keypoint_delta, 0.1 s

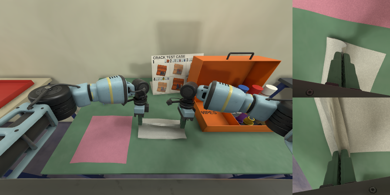R 198 487 280, -1 94 -34, 6 34 94, 2. L -33 481 296, -2 94 -35, 6 35 94, 3. Base. Head 0 44. Camera 549, 0 70 72, 100 0 0

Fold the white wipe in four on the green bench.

R499513514501494489502499497 L500515517501499497500494489 B500500500 E500500
